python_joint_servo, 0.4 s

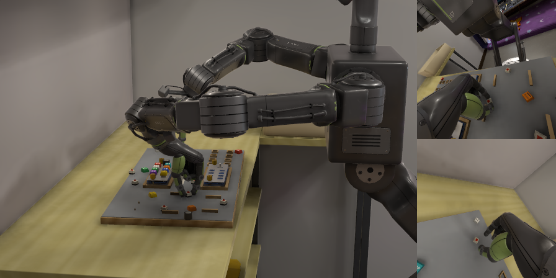R joints 100 40 -108 105 62 -94 118, 517 -231 57, 0 1 -100, 62 -79 -1, 13, tips 15 27 124, 15 66 125, 6 43 74, -10 40 66, -21 39 60. L joints 92 34 -102 83 130 -86 -101, 428 133 35, -1 0 -100, 81 58 0, 4, tips 15 -33 125, 15 -61 126, 6 -43 75, -10 -41 66, -22 -39 59. Torso joints 341. Base. Camera 174 1693 581, 13 -96 -26, -99 -13 0
right.servo_j([1.753, 0.690, -1.890, 1.834, 1.083, -1.633, 2.068])
right.gripper.move(0.013)
right.move_thumb(0.015, 0.027, 0.124)
right.move_index(0.015, 0.066, 0.125)
right.move_middle(0.006, 0.043, 0.074)
right.move_ring(-0.010, 0.040, 0.066)
right.move_little(-0.021, 0.039, 0.060)
left.servo_j([1.602, 0.601, -1.776, 1.448, 2.265, -1.493, -1.768])
left.gripper.move(0.004)
left.move_thumb(0.015, -0.033, 0.125)
left.move_index(0.015, -0.061, 0.126)
left.move_middle(0.006, -0.043, 0.075)
left.move_ring(-0.010, -0.041, 0.066)
left.move_little(-0.022, -0.039, 0.059)
torso.move(0.341)
base.move(0.000, 0.000, 0.000)

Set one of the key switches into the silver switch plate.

right.move_index(0.014, 0.066, 0.126)
right.move_middle(0.006, 0.044, 0.075)
right.move_ring(-0.010, 0.041, 0.066)
left.servo_j([1.603, 0.601, -1.774, 1.448, 2.265, -1.495, -1.767])
left.gripper.move(0.000)
left.move_thumb(0.016, -0.039, 0.123)
left.move_index(0.017, -0.053, 0.124)
left.move_middle(0.006, -0.043, 0.074)
left.move_ring(-0.010, -0.041, 0.065)
left.move_little(-0.021, -0.039, 0.059)
